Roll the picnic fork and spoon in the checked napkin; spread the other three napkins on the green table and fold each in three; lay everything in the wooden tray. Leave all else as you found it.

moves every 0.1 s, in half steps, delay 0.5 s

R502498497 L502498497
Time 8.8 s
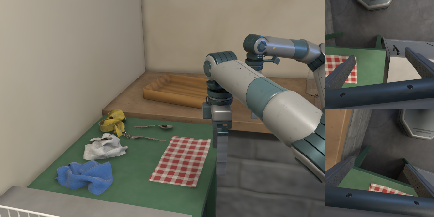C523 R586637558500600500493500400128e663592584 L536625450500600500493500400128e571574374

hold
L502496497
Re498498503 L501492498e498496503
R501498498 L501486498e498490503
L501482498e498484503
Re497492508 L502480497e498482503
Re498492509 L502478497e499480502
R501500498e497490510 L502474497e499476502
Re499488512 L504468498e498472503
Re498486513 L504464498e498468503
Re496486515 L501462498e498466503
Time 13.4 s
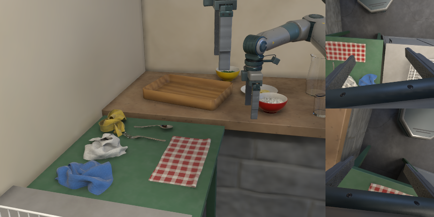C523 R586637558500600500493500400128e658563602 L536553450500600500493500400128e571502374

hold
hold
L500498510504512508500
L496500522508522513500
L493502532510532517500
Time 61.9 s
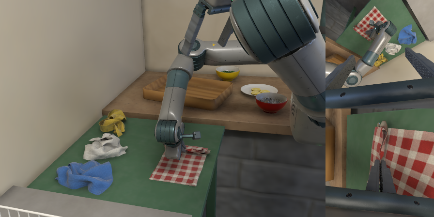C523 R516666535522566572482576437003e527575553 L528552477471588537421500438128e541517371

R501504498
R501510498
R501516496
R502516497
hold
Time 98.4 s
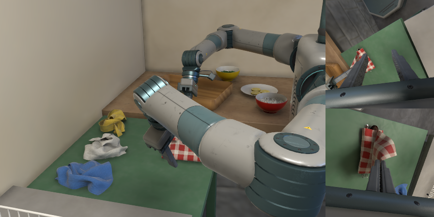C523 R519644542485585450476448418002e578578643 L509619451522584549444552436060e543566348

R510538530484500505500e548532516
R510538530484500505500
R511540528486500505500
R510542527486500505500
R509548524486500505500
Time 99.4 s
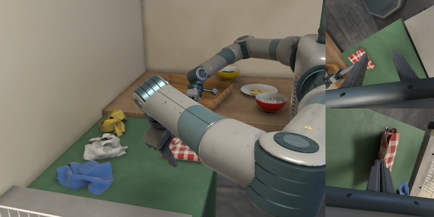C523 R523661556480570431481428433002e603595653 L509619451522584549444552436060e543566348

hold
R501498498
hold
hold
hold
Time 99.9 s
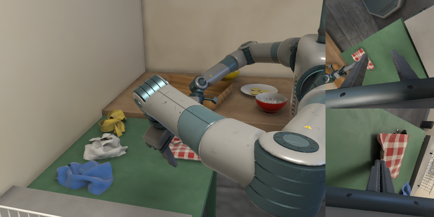C523 R524669560478565427482424438002e607601654 L509619451522584549444552436060e543566348

R501498498
R501498496
hold
R501498498
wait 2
R504498505
R506500509
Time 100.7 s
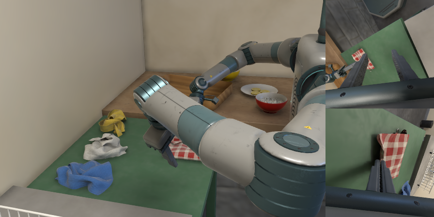C523 R524669559478564427482423438002e607601654 L509619451522584549444552436060e543566348

R506502512
R506502512
R506502512
R506502512
hold
R504500505
hold
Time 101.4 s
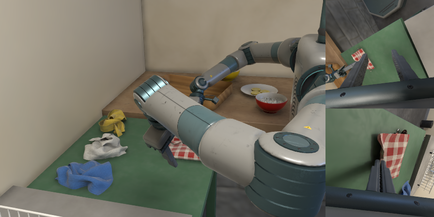C523 R524669561478564427482423438002e608601654 L509619451522584549444552436060e543566348

hold
hold
hold
hold
R503500500500500500512
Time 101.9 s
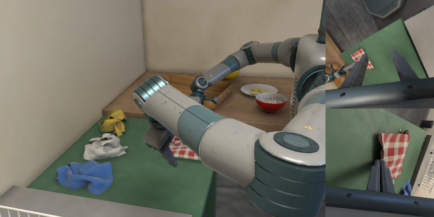C523 R525669562478564427482423438002e610601654 L509619451522584549444552436060e543566348

hold
hold
hold
hold
hold
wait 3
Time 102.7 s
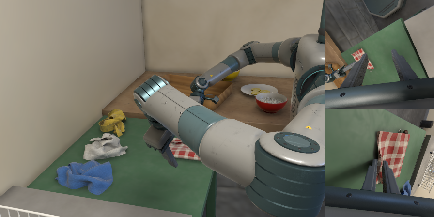C523 R525669562478564427482423439013e610601654 L509619451522584549444552436060e543566348

hold
R506500512
R509496522
R512492531
R510488533
R509480522507498498500e499476504
R504474511514500495500
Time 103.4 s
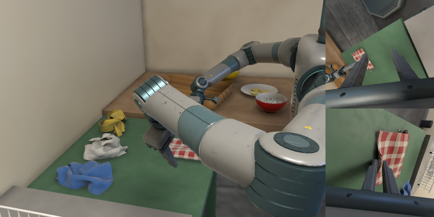C523 R525669562478564426482423439013e610601654 L509619451522584549444552436060e543566348

R502468501519500494500
R501466498522500494500
R502464497522500494500
R501464498522500494500
R501464498522500494500
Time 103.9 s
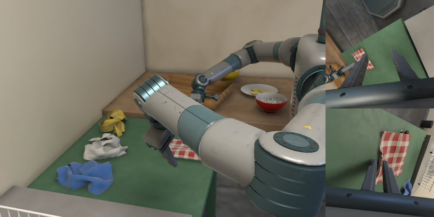C523 R526667568478565428482424437014e612598656 L510619452522584549444552436060e543566348

R501468498520500493500
R503476500515500494500
hold
hold
hold
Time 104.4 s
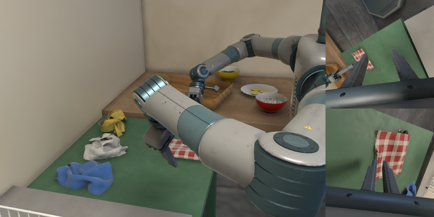C523 R526660567481577439478436426014e607590655 L509619451522584549444552436060e543566348

hold
R496498479511500498540
R489496459524500495540
R483494442533500493540
R483494437536500489528e371464445
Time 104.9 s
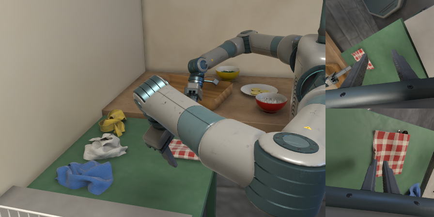C523 R526657567484582445476443421014e605588655 L509619451522584549444552436060e543566348

R483494437536500489500e367458434
R483494440536500489500
R485496441536500489500
R486498442536500489500
R485506441534500491500
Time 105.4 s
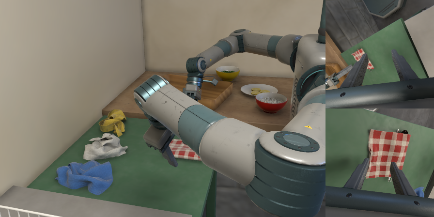C523 R524656560487590458474456414080e590584650 L509619451522584549444552436060e543566348

R485512441532500491500
R487522445529500492500
R488528453526500492500
R491532466519500494500
R495536476
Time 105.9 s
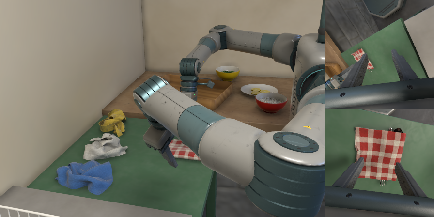C523 R520656547495598483472482406080e563576632 L509619451522584549444552436060e543566348

R498538489
R501536496e491522488
R503532500e496516495
R502526501
R503522500
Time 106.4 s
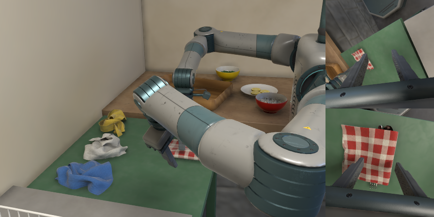C523 R517662537500600500471500404080e547576615 L509619451522584549444552436060e543566348

R503518500
R503516502
R503514502
R503510502
hold
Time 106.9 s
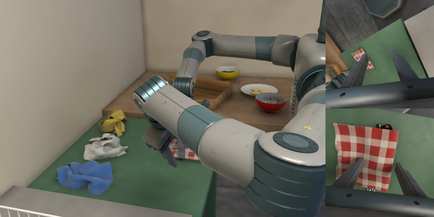C523 R517669536500600500471500404080e546579613 L509619451522584549444552436060e543566348

hold
hold
hold
hold
hold
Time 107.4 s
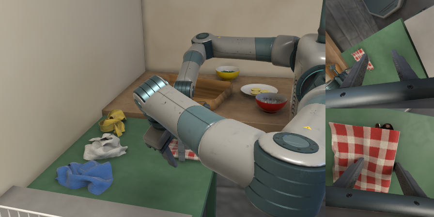C523 R517672537500600500471500404080e546581613 L509619451522584549444552436060e543566348

R503498502
hold
hold
R504500505500500500472
hold
R504500505
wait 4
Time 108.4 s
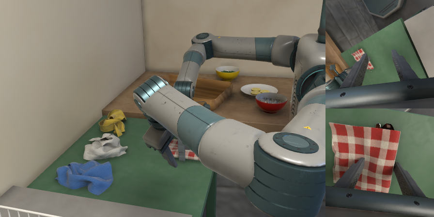C523 R517672537500600500471500404052e546581613 L509619451522584549444552436060e543566348

hold
R504498505499500502496
R505498506
hold
R503500502500500500496
R502500501
R502500501500500500496
hold
R502498501500500500496
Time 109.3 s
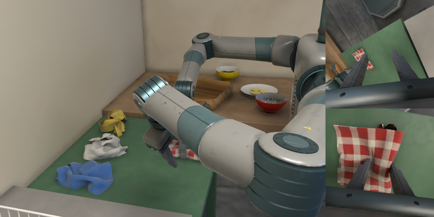C523 R517672538500600500471500404048e547581614 L509619451522584549444552436060e543566348

hold
R502498501500500500496
hold
R504500501500500500496
hold
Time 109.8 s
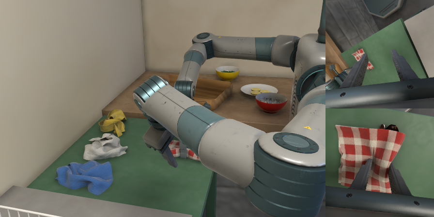C523 R518672538500600500471500404040e547581614 L509619451522584549444552436060e543566348

R503500500500500500496
R502500501
R502500501499500502496
hold
R503500502499500502496
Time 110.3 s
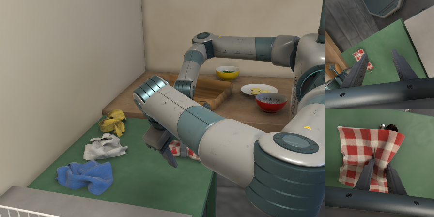C523 R518672538500600500471500404030e547581614 L509619451522584549444552436060e543566348

R502500501500500500500
R502500501500500500496
hold
R502500501500500500496
hold
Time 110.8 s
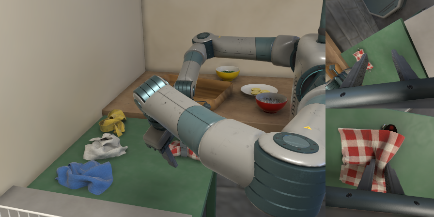C523 R518672538500600500471500404020e547581614 L509619451522584549444552436060e543566348

R502500501500500500496
hold
hold
hold
R503486502494500501496
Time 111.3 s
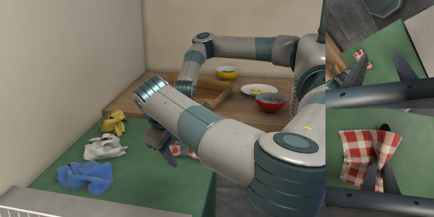C523 R518672538500600500471500404014e547581614 L509619451522584549444552436060e543566348

R505470504490500503500
R504458505486500505500
R504452505485500506497
R504454511480500507500
R508456516477500508500
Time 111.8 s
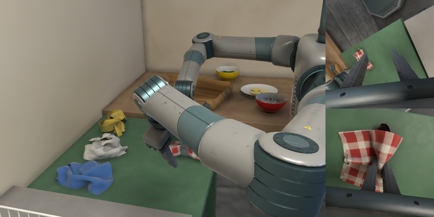C523 R517672538500600500471500404012e547581614 L509619451522584549444552436060e543566348

R509460522472500507500
R510462523471500508500
R509462522471500508500
R509460522471500508500
R509460522471500508497
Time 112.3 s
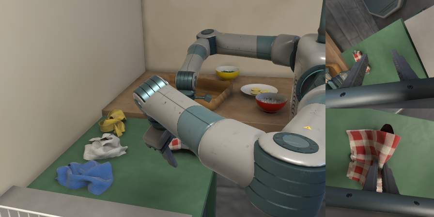C523 R518664539496599490472489405010e552579621 L509619451522584549444552436060e543566348

R509462524470500510500
R512470531467500510500
R514480538464500511500e599526558
R516486545463500509500
R517488548462500511500
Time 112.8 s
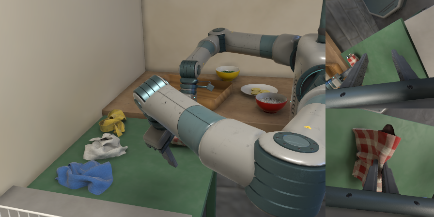C523 R519656544491595470473468409009e567580635 L509619451522584549444552436060e543566348

R517488548462500511500
R517488548463500512500
R510490533476500509500
R507494518486500505500
hold
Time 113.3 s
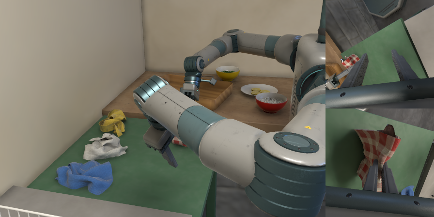C523 R522650552484582445477443421009e591586650 L509619451522584549444552436060e543566348

hold
hold
hold
hold
hold
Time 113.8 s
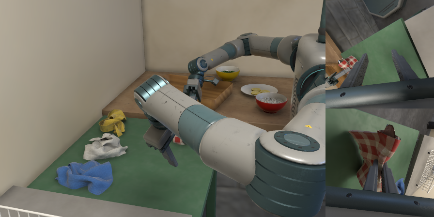C523 R524649558480571432480429432009e605591655 L510619451522584549444552436060e543566348

hold
hold
hold
hold
hold
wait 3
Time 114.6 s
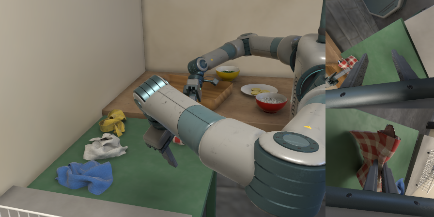C523 R524649558480571432480429432009e605591655 L509619451522584549444552436060e543566348

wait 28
R508506513
R510514527
R515522539
R516524542
R516524542504500501500
R515524544508500499500
R513524542512500497500
R515522544514500495500
R514522541514500495500
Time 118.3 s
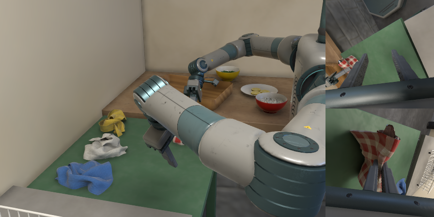C523 R525652562480571432480429432009e609592656 L509619451522584549444552436060e543566348

R516522542516500495500e505484504
R516522542525500494500
R516520542533500490500
R514518541540500487500
R513518542542500487500
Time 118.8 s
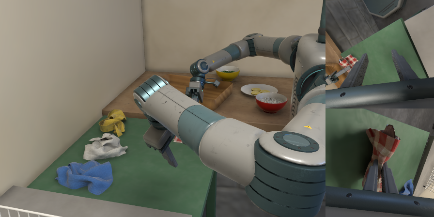C523 R527657570481575436479433428009e612592656 L509619451522584549444552436060e543566348

R513518542545500487500
R513516542545500487500
R513512535545500487500
R512510531544500488500
R509506524544500488500
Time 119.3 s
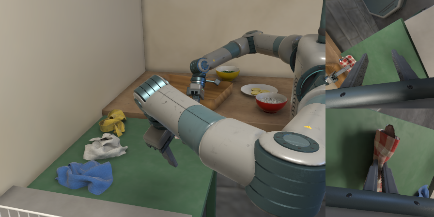C523 R530662579486586451476449418009e611588657 L509619451522584549444552436060e543566348

R509506524544500488500
R508504523544500488500e420482467
R509504524542500487500e421480465
R508502523542500487500 Le496500502
R509502522540500487500e425488461
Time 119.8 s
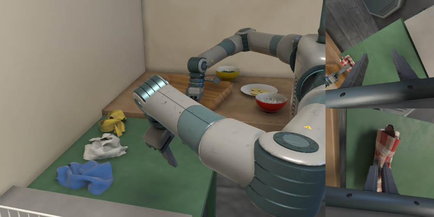C523 R533666588495599484472483405009e598584653 L509619451522584549444552436060e543566348

R506498515530500490500e443496469 Le497496500
R506500509516500495500
hold
hold
hold
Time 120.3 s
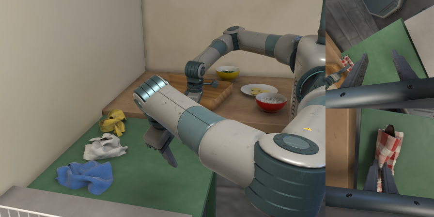C523 R534667593504599515472516405009e582580646 L509619451522584549444552436060e543567348

hold
hold
hold
hold
hold
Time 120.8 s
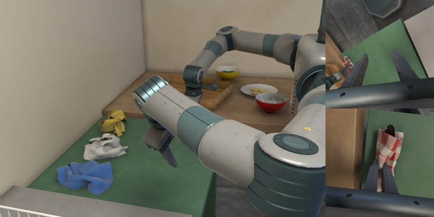C523 R534667594507597525473526407009e578580644 L509619451522584549444552436060e543567348

hold
hold
hold
hold
hold
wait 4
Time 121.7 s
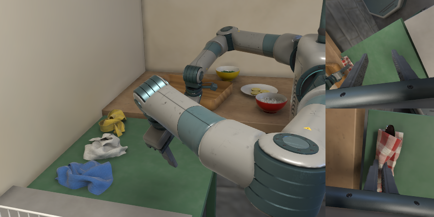C523 R534667594507597525473526407009e578580644 L509619451522584549444552436060e543567348

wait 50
R503498500512500497500
R502498501525500494500
R501498498534500491500
R501498498538500489500
R501498498538500489500e413488429
R503498500538500489500e413476422
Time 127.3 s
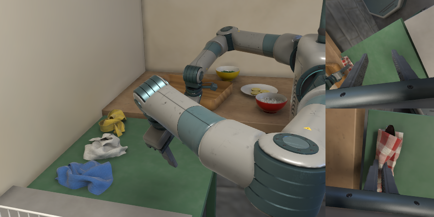C523 R534667594507597525473526407009e578580643 L509619451522584549444552436060e543567348

R501496498538500489500e412468414
R501498498540500487500e414476408
R501500498541500489500e418486403
R501500498541500489500e423494399
R501500496541500489500e428500396
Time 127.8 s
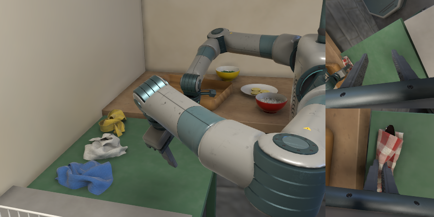C523 R534667594513588545475547415009e565580634 L509619451522584549444552436060e543567348

R501498496538500489500
R501498496526500492500
hold
hold
hold
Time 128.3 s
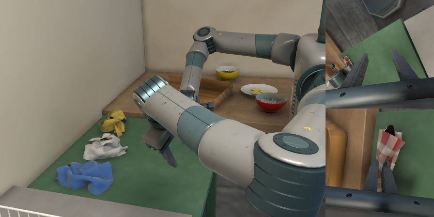C523 R534668594521568571481574435009e545576611 L509619451522584549444552436060e543566348

hold
hold
hold
R502498501
hold
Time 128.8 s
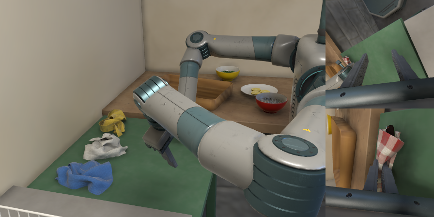C523 R534668593523556580484583447009e540577603 L509619451522584549444552436060e543567348

R502498501500500500517
R501496498
R501494496
hold
R501498496
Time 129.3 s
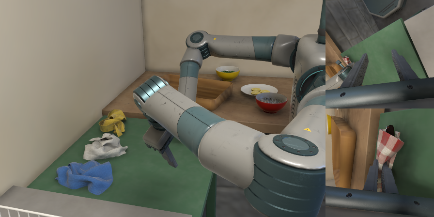C523 R534668593523556579484583446009e540577603 L509619451522584549444552436060e543567348

hold
R503498500
hold
hold
hold
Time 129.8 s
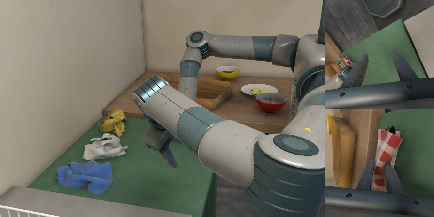C523 R534667592523556580484583446025e540577602 L509619451522584549444552436060e543567348

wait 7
R499498494e492492484
R496498485e486484472
R494498478e482480461
R495498474e481484458
R494496475 Le498494503
R494496475
R495496476
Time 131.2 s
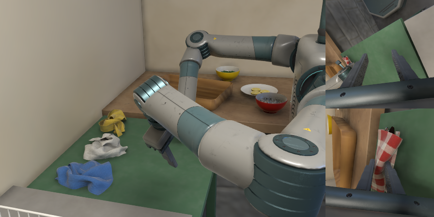C523 R534667592524556580484583446025e539576600 L509619451522584549444552436060e543567348

R495498476
R497490480493500502500
R498480486486500505500
R499472492482500507500
R502470494481500506500
